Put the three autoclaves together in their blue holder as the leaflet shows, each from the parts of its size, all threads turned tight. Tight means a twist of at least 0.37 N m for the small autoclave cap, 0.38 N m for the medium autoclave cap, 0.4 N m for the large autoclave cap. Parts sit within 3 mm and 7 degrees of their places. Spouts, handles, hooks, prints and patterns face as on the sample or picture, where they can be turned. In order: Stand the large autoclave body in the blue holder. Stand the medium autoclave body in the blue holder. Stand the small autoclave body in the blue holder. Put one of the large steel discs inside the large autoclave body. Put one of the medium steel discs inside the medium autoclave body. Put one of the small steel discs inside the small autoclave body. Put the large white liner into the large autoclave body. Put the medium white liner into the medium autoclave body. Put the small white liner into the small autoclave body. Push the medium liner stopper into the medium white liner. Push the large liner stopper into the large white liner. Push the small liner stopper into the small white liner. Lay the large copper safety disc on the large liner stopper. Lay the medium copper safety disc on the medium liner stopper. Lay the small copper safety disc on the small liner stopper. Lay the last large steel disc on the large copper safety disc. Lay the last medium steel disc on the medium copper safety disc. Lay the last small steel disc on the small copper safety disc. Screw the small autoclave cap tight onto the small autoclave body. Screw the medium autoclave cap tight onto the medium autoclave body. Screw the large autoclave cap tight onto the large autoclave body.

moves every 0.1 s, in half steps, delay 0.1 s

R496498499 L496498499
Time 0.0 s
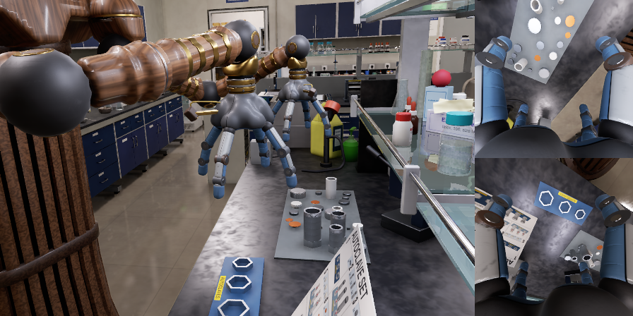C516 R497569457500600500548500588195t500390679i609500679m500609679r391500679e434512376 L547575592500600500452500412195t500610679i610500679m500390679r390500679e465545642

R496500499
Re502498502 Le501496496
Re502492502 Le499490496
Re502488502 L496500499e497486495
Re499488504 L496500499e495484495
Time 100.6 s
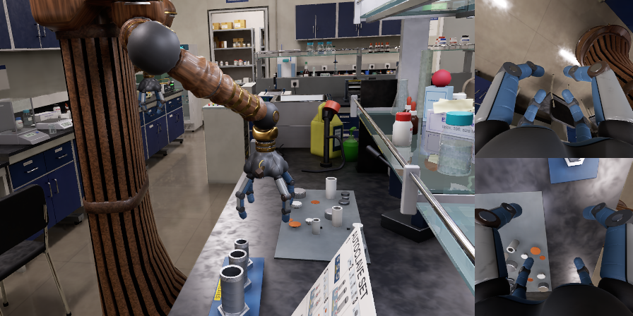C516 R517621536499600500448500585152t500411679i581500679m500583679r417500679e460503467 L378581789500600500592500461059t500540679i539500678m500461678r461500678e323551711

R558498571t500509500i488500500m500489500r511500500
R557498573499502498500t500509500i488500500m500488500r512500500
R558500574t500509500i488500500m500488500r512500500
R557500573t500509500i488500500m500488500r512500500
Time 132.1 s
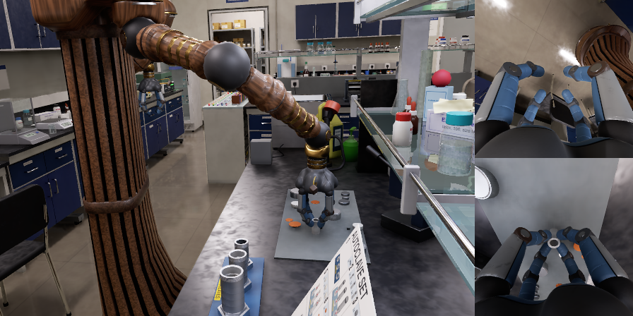C516 R554639543500600500452500588023t500479679i521500680m500522680r479500680e490512485 L378582789500600500592500461059t500540679i539500678m500461678r461500678e323551711

R497492500t500510494i485500491m500484491r515500491
R497482500m500485492r514500492
R492472496
R474464482i486500493
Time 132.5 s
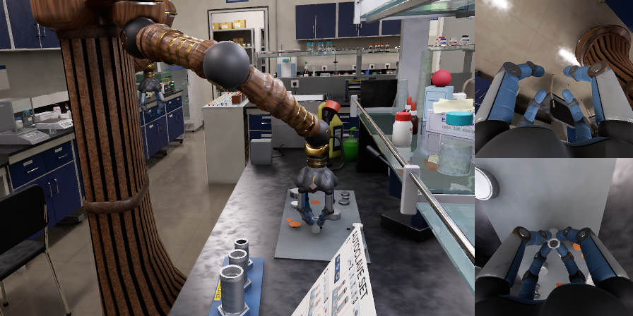C516 R554636543500600500452500588020t500480678i520500678m500520679r480500678e489510483 L378582789500600500592500461059t500540679i539500678m500461678r461500678e323551711

R454460465
R439462451e443458457
R427468442500498500500e430454453
R423470440e424456455
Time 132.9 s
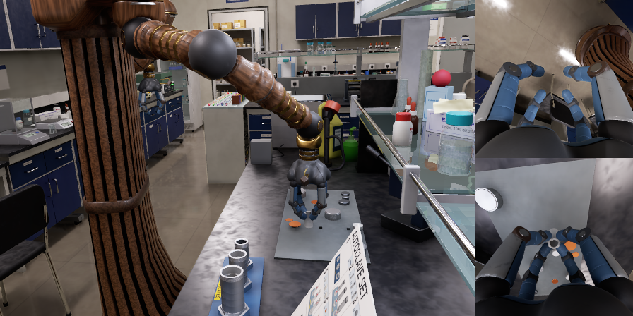C516 R544628534500600500452500588020t500480678i520500678m500520679r480500678e476501474 L378581789500600500592500461059t500540679i539500678m500461678r461500678e323551711

R423470440
R424470442
R424470442501498502500
R424470442
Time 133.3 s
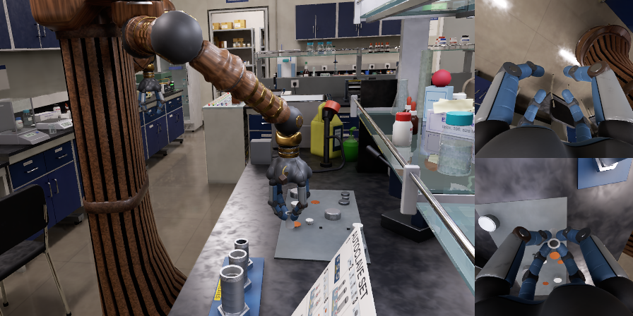C516 R527622521501600500451501587020t500480678i520500678m500520679r480500678e457492465 L378582789500600500592500461059t500540679i539500678m500461678r461500678e323551711

R423470440e417454479
R423472440e415450483
R424474442e413450487
R428478444500498500500
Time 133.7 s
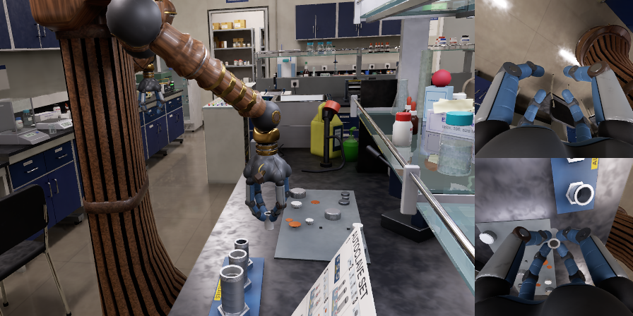C516 R510616507500600500451500587020t500480678i520500678m500520679r480500678e437481461 L378581789500600500592500461059t500540679i539500678m500461678r461500678e323551711

R435484449
R446494458
R458500467
R474506479
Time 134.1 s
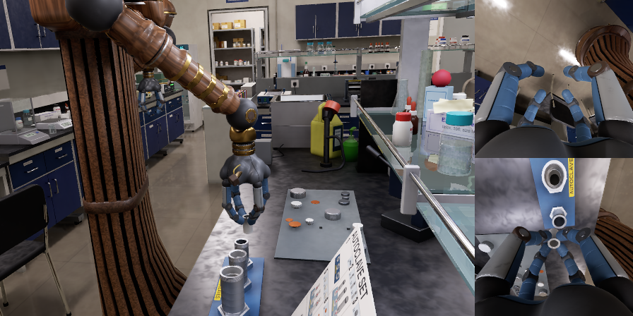C516 R496613496501600500450500586020t500480678i520500678m500520679r480500678e423476461 L377581789500600500592500461059t500540679i539500678m500461678r461500678e323551711

R488510491
hold
R500500500498500501500
R501498502
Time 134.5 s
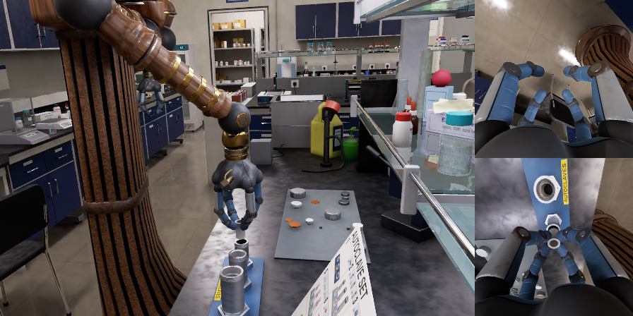C516 R493615494500600500450500586020t500480678i520500678m500520679r480500678e422477461 L378581789500600500592500461059t500540679i539500678m500461678r461500678e323551711

hold
hold
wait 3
R502500503
hold
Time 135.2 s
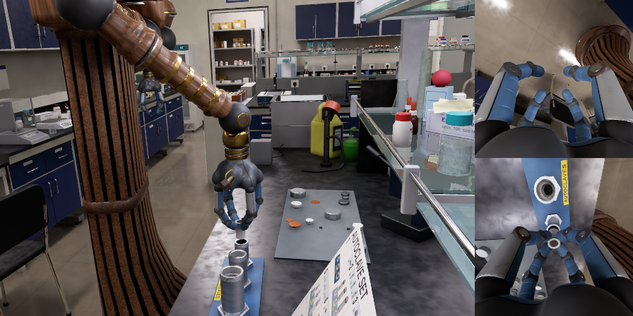C516 R493615494500600500450500586020t500480678i520500678m500520679r480500678e422477461 L378581789500600500592500461059t500540679i539500678m500461678r461500678e323551711

hold
hold
Rt500509496i486499492m501485492r514501493
hold
hold
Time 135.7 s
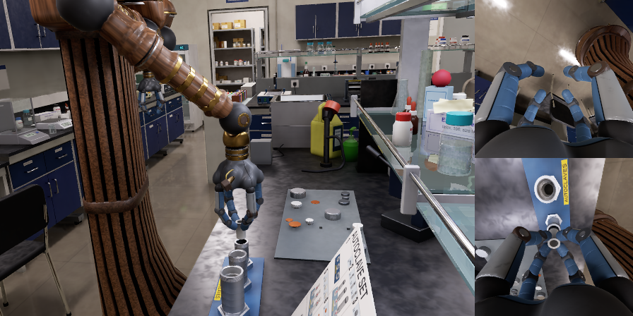C516 R493615494500600500450500586020t500480678i520500678m500520679r480500678e422477461 L378581789500600500592500461059t500540679i539500678m500461678r461500678e323551711

R501506502
R501512502
R501512502
R500512500
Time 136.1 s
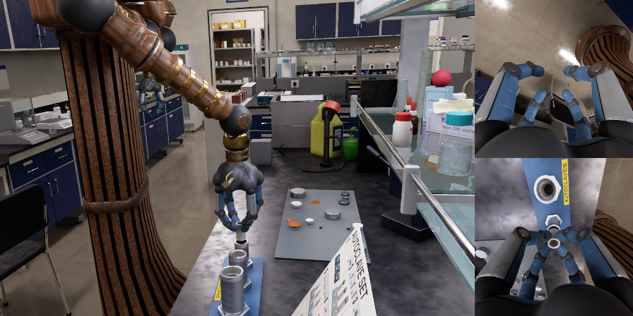C516 R494617494500600500450500586020t500480679i520500678m500520678r480500678e423479461 L378581789500600500592500461059t500540679i539500678m500461678r461500678e323551711

R500520500
R500528503
R500528503
R500524503
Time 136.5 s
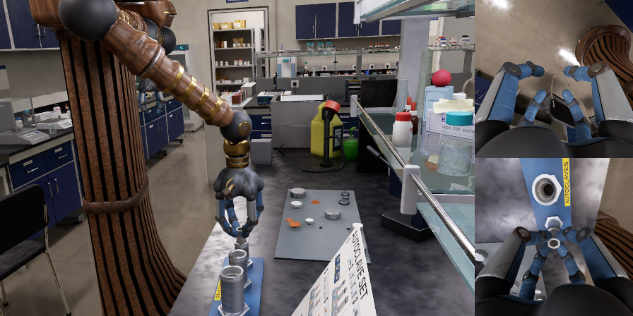C516 R493622494500600500450500586020t500480679i520500678m500520678r480500678e423484460 L377581789500600500592500461059t500540679i539500678m500461678r461500678e323551711

R501512502
hold
hold
Rt500507496i489500495m500489494r510500495
R501500502500498500500t500502499i496500498m500496498r504500498
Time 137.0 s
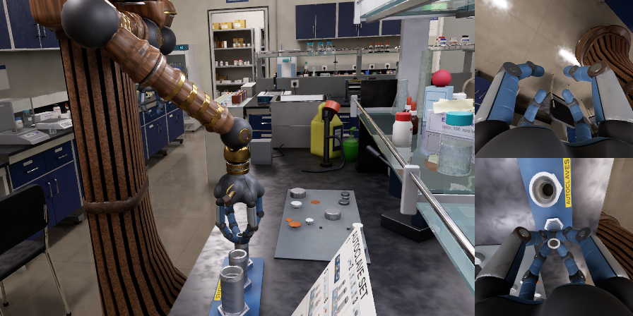C516 R494624494500600500450500586020t500480679i520500678m500520678r480500678e424485460 L378581789500600500592500461059t500540679i539500678m500461678r461500678e323551711

Rt500499500i501500500m500501500r499500500
R500498503500498500500t500499500i501500500m500501500r499500500
R498498501500498500500t500498500i501500500m500502500r498500500
R498496501500498500500t500498500i502500500m500502500r498500500
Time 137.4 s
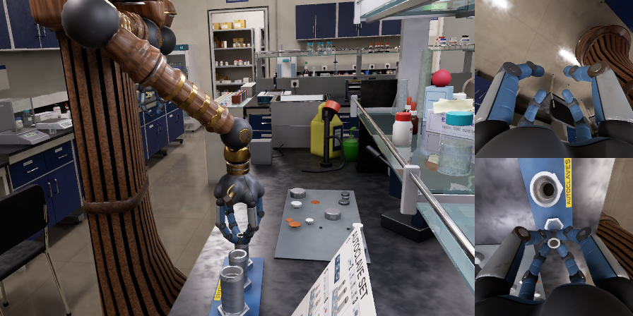C516 R494624494500600500448500586024t500478679i522500679m500522679r478500679e424485460 L378581789500600500592500461059t500540679i539500678m500461678r461500678e323551711

R501484502t500498499i502500499m500502499r498500499
R501472502t500498500m500502500r498500500
R500470503i502500500
R500476503e502476503
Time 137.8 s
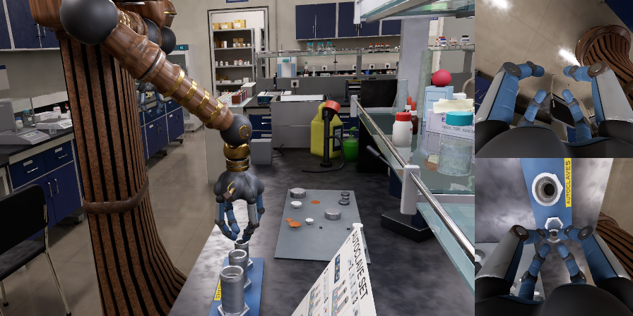C516 R494621494500600500448500585029t500476679i524500678m500524678r476500678e423481460 L378581789500600500592500461059t500540679i539500678m500461678r461500678e323551711

R501486502
Rm500501500
hold
hold
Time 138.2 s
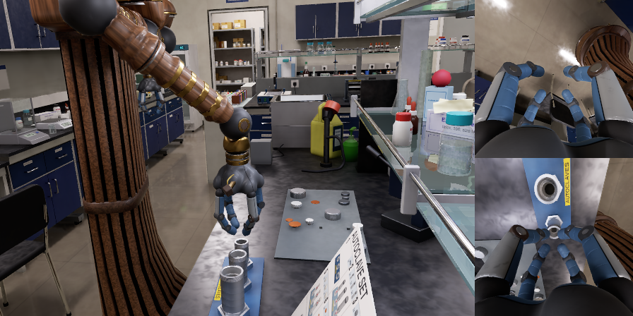C516 R494618494500600500448500585030t500475679i525500678m500525679r475500679e423479461 L378581789500600500592500461059t500540679i539500678m500461678r461500678e323551711

R498500501t500503500i501501501m500501501r499500501
Rt500514499i502502504m500501504r498501504
Rt500536491i504504508m499501506r498502507
Rt500546483i506504508m499507508r494503509
Rt500536483i504503505m499502505
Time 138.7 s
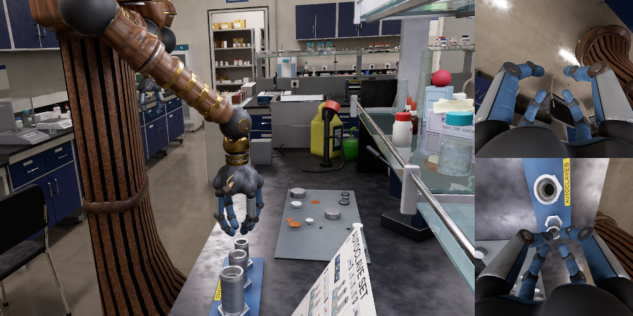C516 R493618494500600500448500585000t500510672i531503687m499529686r470502687e423479461 L377581789500600500592500461059t500540679i539500678m500461678r461500678e323551711

Ri498502501m500501503r499502502
Rt500508493i495501500m500495500r501501501
Rt500503497i495500499m500495498r502500499
Rt500499501i488498488m500491489r509499491
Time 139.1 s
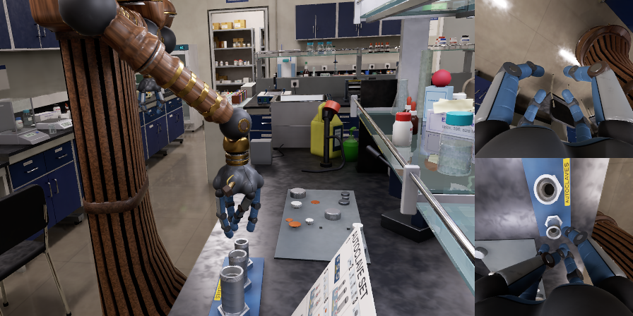C516 R493618494500600500448500585000t500526662i529505688m499532689r468504690e423479461 L378581789500600500592500461059t500540679i539500678m500461678r461500678e323551711

Rt500486510i498496470m501494470r505497470
Rt500478514i505496453m501498453r495497452
Rt500478515i516497458m501503453r488498459
Rt500481512i514499476m500496467
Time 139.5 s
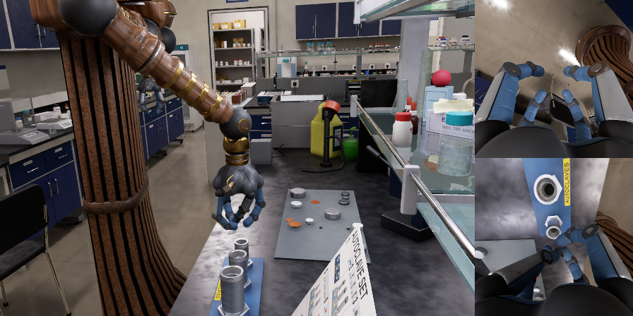C516 R493618494500600500448500585000t500515669i522501647m500531657r476501649e423479461 L378581789500600500592500461059t500540679i539500678m500461678r461500678e323551711

Rt500490505m500506491r493500494
Ri504500498m500505496r496500496
Rm500503496r498500496
R506500505500498500500t500499501m500501497
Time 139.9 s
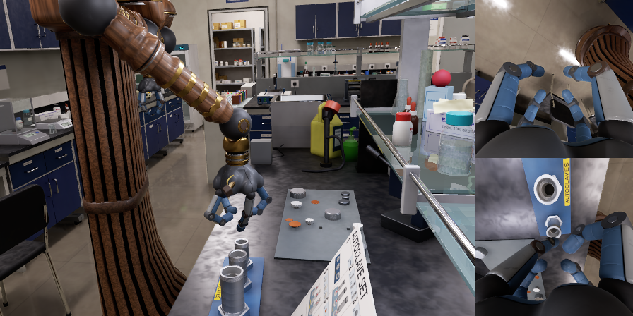C516 R493618494500600500448500585014t500500678i534500632m500534634r466500635e423479461 L378581789500600500592500461059t500540679i539500678m500461678r461500678e323551711

R518500511499496498500
R538504521498496497500
R561506532498494497500
R577510540498492497500
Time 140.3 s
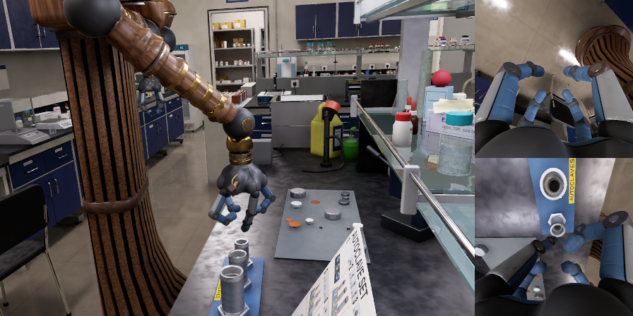C516 R499619497502600499445502584015t500500679i534500632m500535632r466500633e431482461 L377581789500600500592500461059t500540679i539500678m500461678r461500678e323551711

R586514546496492495500
R587516547498492494500
R589516549498492494500
R590516548498492494500e587528520
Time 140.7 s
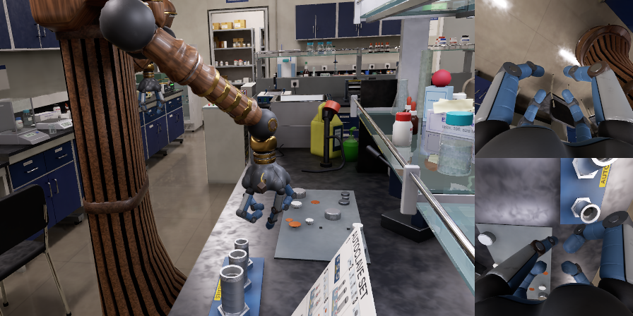C516 R519622506505600498440505580015t500500679i534500632m500535632r466500633e448491463 L378581789500600500592500461059t500540679i539500678m500461678r461500678e323551711

R587516547498492494500e586526525
R587516547498492494500e578532527
R587514547498492494500
R587514547498492494500
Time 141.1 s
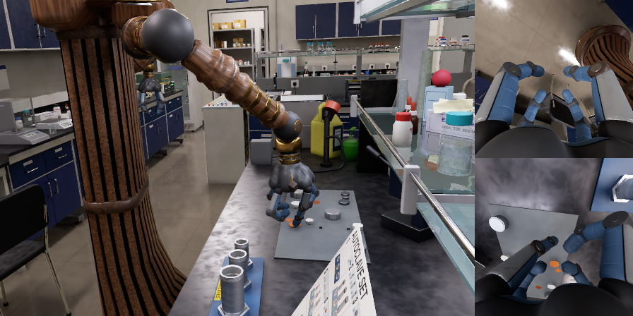C516 R541627518509600497435508576015t500500679i534500632m500535632r466500633e467497469 L378581789500600500592500461059t500540679i539500678m500461678r461500678e323551711

R587516547498492494500
R587516547497492492500
R586516545497492492500e567528543
R586516545498492494500e567524547
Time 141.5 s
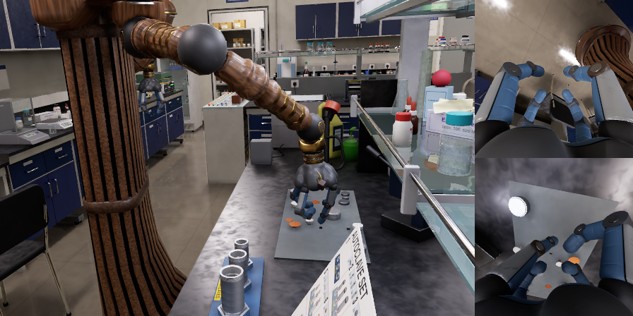C516 R559630527512599496431511572015t500500679i534500632m500535632r466500633e483504478 L378581789500600500592500461059t500540679i539500678m500461678r461500678e323551711

R589514546500492493500e564526549
R585514544500492493500e556526548
R578514541497492492500e551524549
R566514535498494494500e543522545
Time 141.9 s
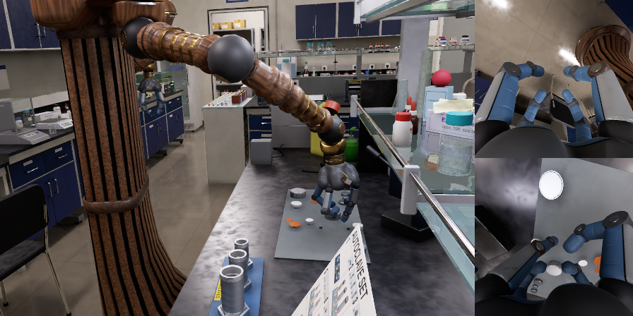C516 R579634537516599496428514567015t500500679i534500632m500535632r466500633e497510490 L378581789500600500592500461059t500540679i539500678m500461678r461500678e323551711

R553512528498496494500e532518536
R536512518499496496500e523518528
R518512511500498497500
R505508504
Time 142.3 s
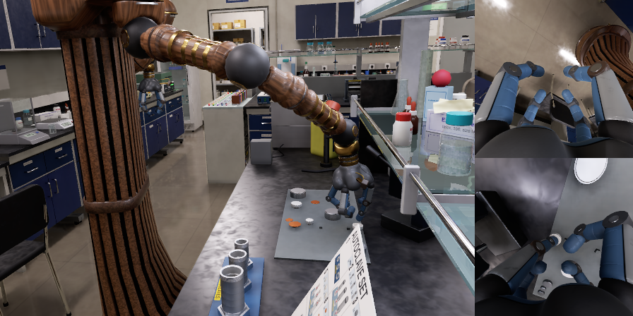C516 R590638542518598496426516565015t500500679i534500632m500535632r466500633e503514497 L378582790500600500592500461059t500540679i539500678m500461678r461500678e323551711

R500504500
hold
hold
hold
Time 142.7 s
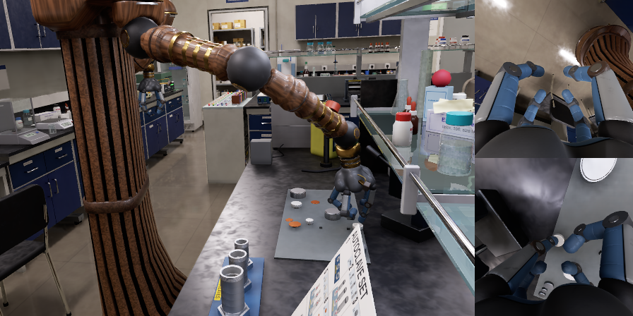C516 R590639543519598496426517565015t500500679i534500632m500535632r466500633e503515497 L378582790500600500592500461059t500540679i539500678m500461678r461500678e323551711

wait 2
R496496498
hold
R497498500
hold
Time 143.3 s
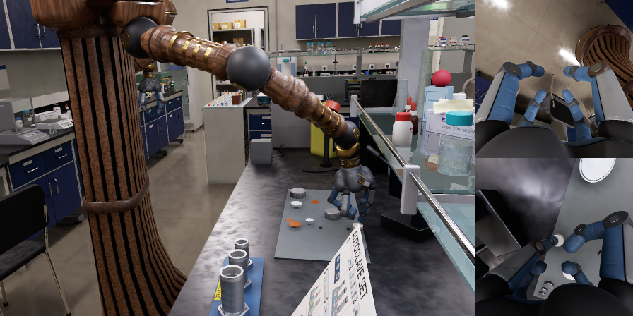C516 R590639542519598496426517565015t500500679i534500632m500535632r466500633e502515497 L378582789500600500592500461059t500540679i539500678m500461678r461500678e323551711

hold
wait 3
R500504490
R504508482
R505512484
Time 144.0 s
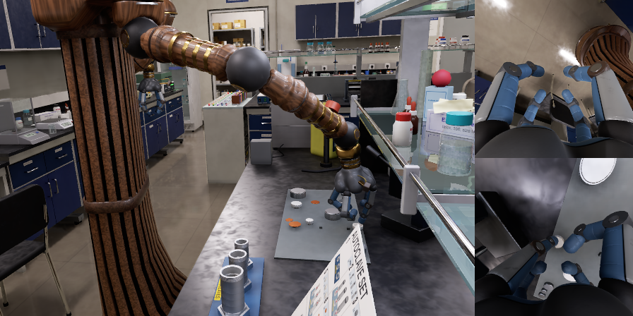C516 R591640541519598496426517565015t500500679i534500632m500535632r466500633e502515497 L378582790500600500592500461059t500540679i539500678m500461678r461500678e323551711

R503514490
R501522494
R499528498
R497520500
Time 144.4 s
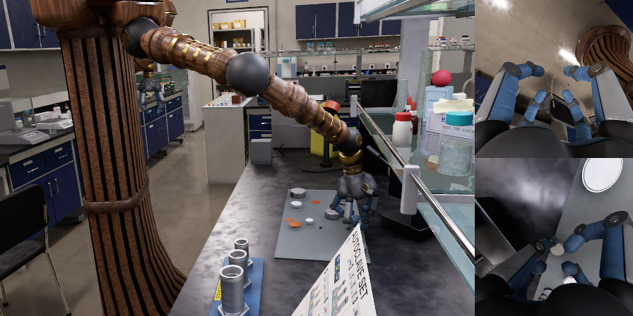C516 R591645539519598496426517565015t500500679i534500632m500535632r466500633e502519498 L378582789500600500592500461059t500540679i539500678m500461678r461500678e323551711

R497508502
R498500507
R494498515e506494505
R490498523
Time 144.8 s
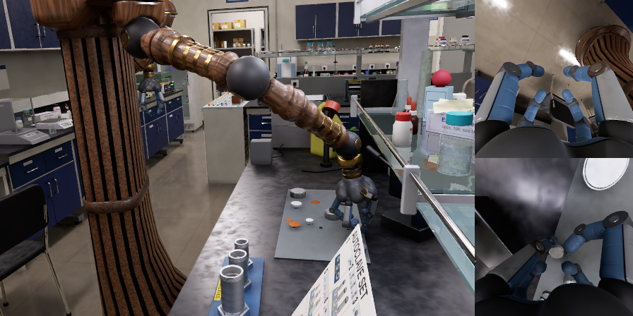C516 R591646541519598496426517565015t500500679i534500632m500535632r466500633e503520499 L378582789500600500592500461059t500540679i539500678m500461678r461500678e323551711

R489498528
R489498528
R489498528
R490498523
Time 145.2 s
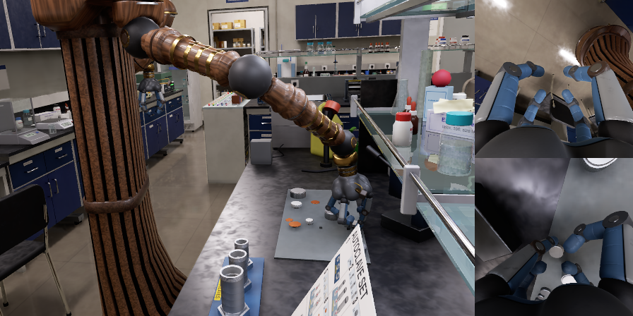C516 R588646547519598496426517565015t500500679i534500632m500535632r466500633e504520500 L378582790500600500592500461059t500540679i539500678m500461678r461500678e323551711

R494496515
R498494504
R500490497
R499484496
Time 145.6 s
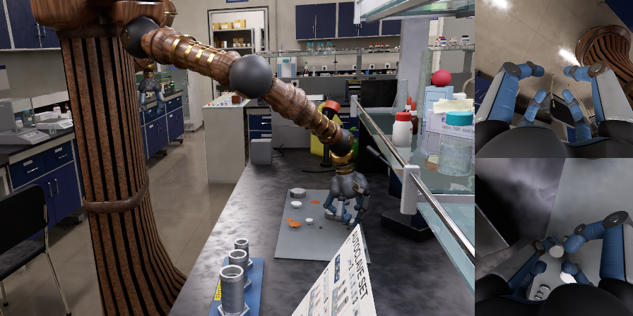C516 R588645548519598496426517565015t500500679i534500632m500535632r466500633e504519500 L378582790500600500592500461059t500540679i539500678m500461678r461500678e323551711

R498480497
R497486500
hold
hold
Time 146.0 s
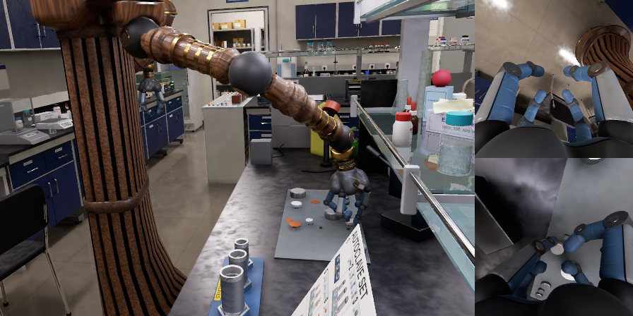C516 R588643548519598496426517565015t500500679i534500632m500535632r466500633e503518499 L378582790500600500592500461059t500540679i539500678m500461678r461500678e323551711

hold
R497486500
R494474502e501482494
R486470511503500510500e510476503
R474472522504500522500
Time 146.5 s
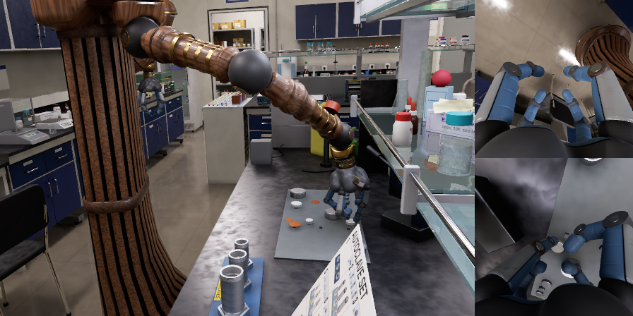C516 R587639549518598497426516565015t500500679i534500632m500535632r466500633e504514498 L378582789500600500592500461059t500540679i539500678m500461678r461500678e323551711

R470480527505500526500
R470492530505500524500
R475498524504500515500
R482498513
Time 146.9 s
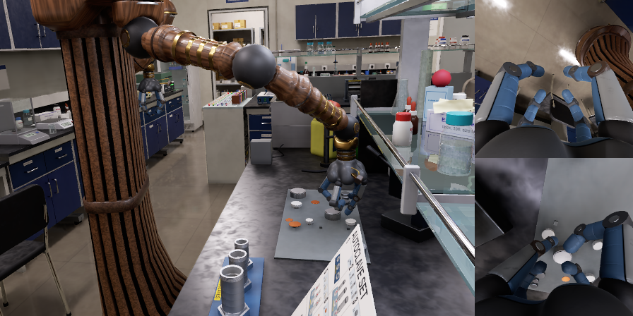C516 R581636555501600500424501565015t500500679i534500632m500535632r466500633e507514501 L378582790500600500592500461059t500540679i539500678m500461678r461500678e323551711

R489498506
hold
R497498500
hold
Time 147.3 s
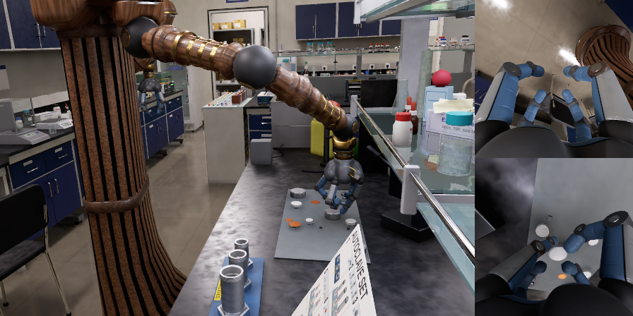C516 R579636556500600500424500565015t500500679i534500632m500535632r466500633e506514501 L378582790500600500592500461059t500540679i539500678m500461678r461500678e323551711

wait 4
Rt500495503i502500506m500501505r498500505
Rt500468511i520500530m500511525r480500529
Rt500429511i561500544m500540544r440500544
Rt500416501i597500521m500559538r403500521
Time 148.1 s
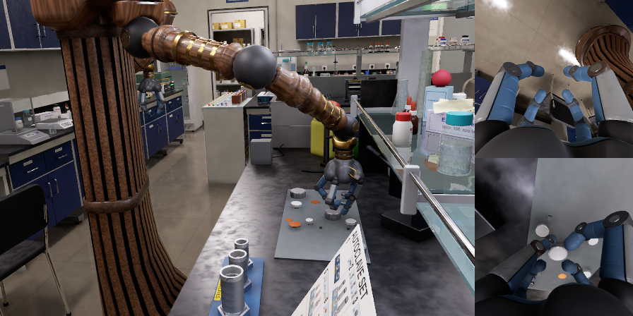C516 R579636556500600500424500565043t500478687i545500654m500541651r455500654e506514501 L378582790500600500592500461059t500540679i539500678m500461678r461500678e323551711

Rt500427489i579500500m500555519r420500500
Rt500459488i546499485r454500485
Ri517500490m500518499r484500490
Ri511500492r489500492
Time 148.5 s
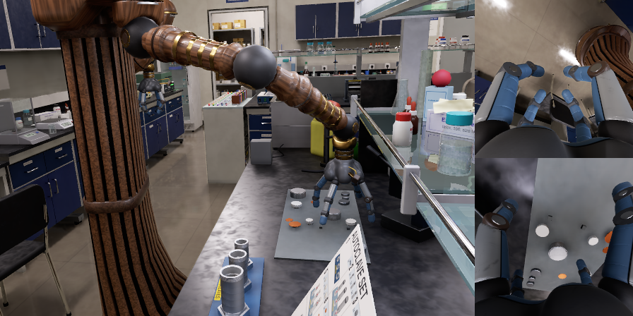C516 R579636556500600500424500565190t500393680i638500664m500603680r363500665e506514501 L378582790500600500592500461059t500540679i539500678m500461678r461500678e323551711

Rm500505499
hold
R497498500500498500500t500511500m500495500
R496496501500496500500t500513500m500489500
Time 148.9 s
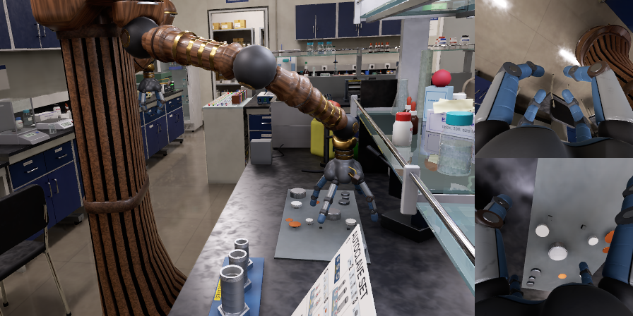C516 R579636556500600500424500565195t500391679i645500658m500609679r354500658e506514501 L378582790500600500592500461059t500540679i539500678m500461678r461500678e323551711

R493496500500492500500t500511500m500489500
R488496501500490500500t500506499m500490499
R482496503500488500500t500505500m500490500
R478496504499486498500t500504500m500489500
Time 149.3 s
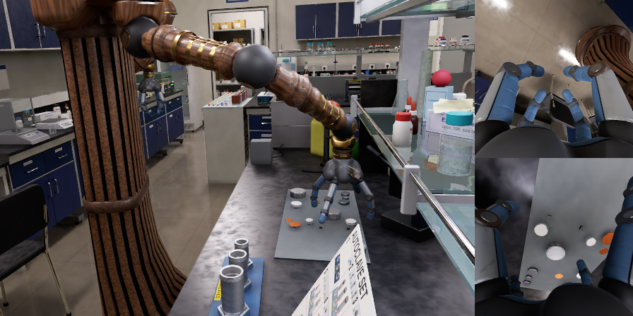C516 R577636556500600500420500560169t500406679i645500658m500595679r354500658e506513500 L378582790500600500592500461059t500540679i539500678m500461678r461500678e323551711

R478498504499486498500t500506500m500489500e498488494
R478498504500486500500t500507500m500489500
R479498506500486500500t500508500m500489500
R481498504500488500500t500507500m500489500
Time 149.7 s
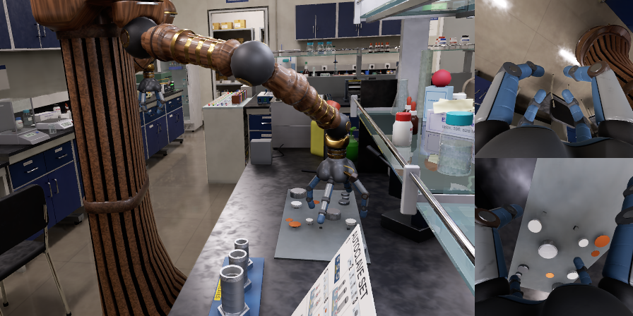C516 R573635557501600500414501551147t500414679i645500658m500581679r354500658e505511498 L378582790500600500592500461059t500540679i539500678m500461678r461500678e323551711

R484498502500488500500t500507500m500489500
R486500501500486500500t500507500m500488500
R490500500500486500500t500508500m500488500
R494498502500488500500t500508500m500488500
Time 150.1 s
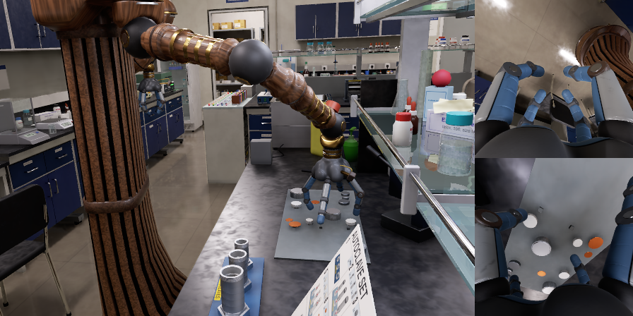C516 R570636557501600500409501542124t500423679i645500658m500567679r354500658e504511497 L378582790500600500592500461059t500540679i539500678m500461678r461500678e323551711

R500498500500488500500t500509500m500488500
R506498498500486500500t500511500m500487500
R510498497500486500500t500512500m500487499
R516498498500488500500t500512500m500487494
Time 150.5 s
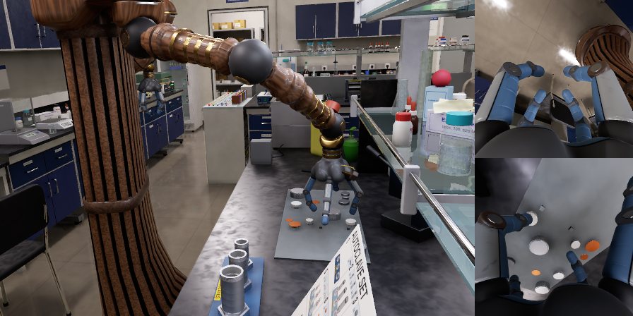C516 R571635557501600500405501532096t500436679i645500658m500552679r354500658e504511498 L378582790500600500592500461059t500540679i539500678m500461678r461500678e323551711

R522498496500488500500t500512500m500487489
R524500495499488498500t500512500m500489486e514498515
R526500495499486498500t500513495m500489490
R528498494500486500500t500512490m500496495
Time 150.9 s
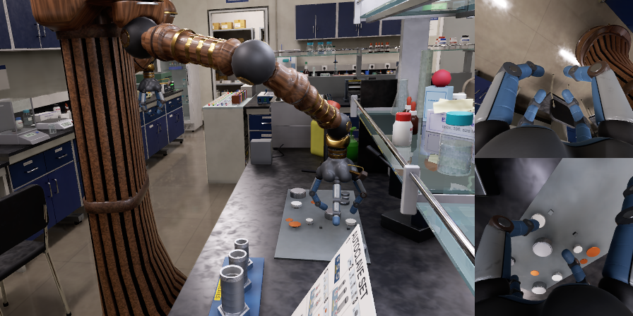C516 R576636556501600499403501523064t500452679i645500658m500535666r354500658e507511501 L378582790500600500592500461059t500540679i539500678m500461678r461500678e323551711

R530500493500488500500t500511487m500497498
R528502494499488498500t500511489m500498499
R524506495499486498500t500506498i499500500m500496498r501500500
R519508496500486497500t500499504i497500503m500493497r505500504
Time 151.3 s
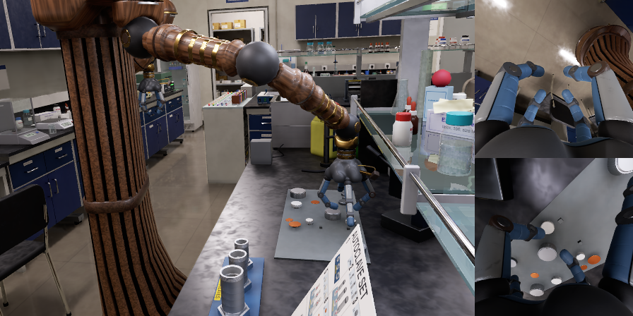C516 R582636555501600499401501512043t500467664i645500658m500531663r354500658e509513504 L378582790500600500592500461059t500540679i539500678m500461678r461500678e323551711

R515512496500488497500t500496502i501500499m500500501r499500499
R510514497499488498500t500501496
R504514499500488500500t500504495
R503512500500492500500t500501498i502500498m500499499r499500500
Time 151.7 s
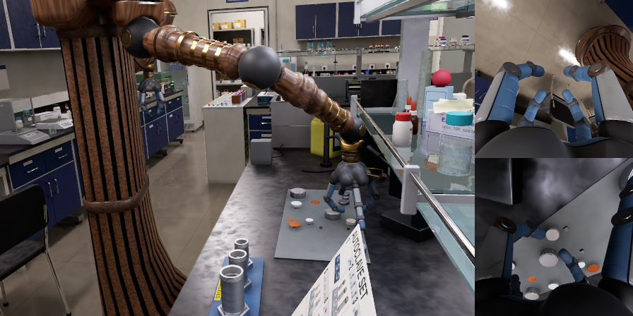C516 R586640554501600500400501501042t500468664i643500660m500529663r354500658e510516506 L378582790500600500592500461059t500540679i539500678m500461678r461500678e323551711

R502510499499496498500t500502498i501500499m500495496r504500504e506502508
R499508498t500502499i503500497m500501500r500499500
R499504498t500505498i503500498m500498499r501500501
R500502500t500501500i505500496m500503502r498500498
